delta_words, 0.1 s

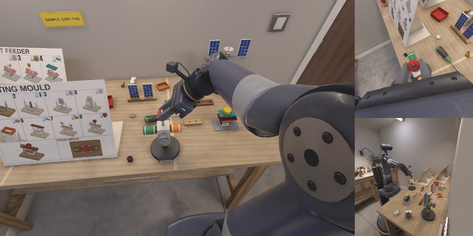R -49 399 395, -67 74 8, 10 -1 99, 28. Base. Head -5 47. Camera 1510, 0 73 68, 100 0 0

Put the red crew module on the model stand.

R left 1 down 5 tipaway 0 close 28 E500500
